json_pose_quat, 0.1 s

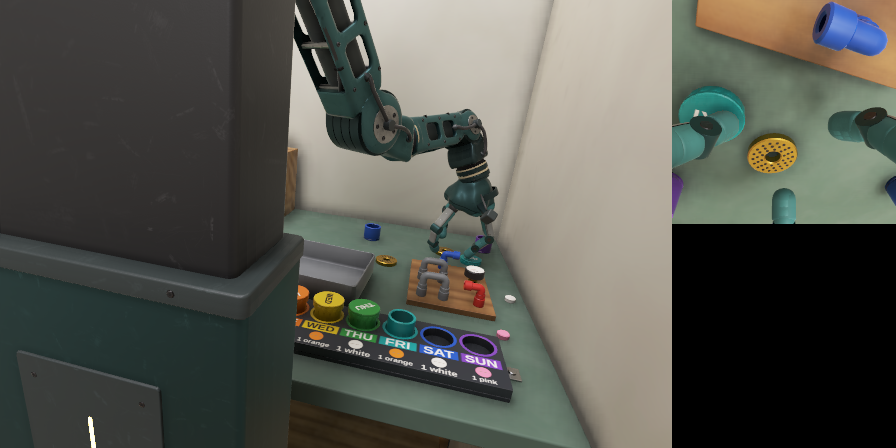R 473 -282 33, 14 19 -97, 17 96 21, 69, tips 0 -43 150, 37 21 150, -37 21 149. Base. Camera -356 -202 317, 93 19 -31, 23 -97 9
{"arm": {"position": [0.473, -0.282, 0.033], "rotation": [0.063, 0.095, 0.988, 0.101], "gripper": 0.069, "thumb": [0.000, -0.043, 0.150], "index": [0.037, 0.021, 0.150], "middle": [-0.037, 0.021, 0.149]}, "base": [0.000, 0.000, 0.000]}

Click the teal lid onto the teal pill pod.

{"arm": {"position": [0.473, -0.282, 0.041], "rotation": [0.059, 0.095, 0.988, 0.102], "index": [0.037, 0.022, 0.150], "middle": [-0.037, 0.021, 0.150]}}
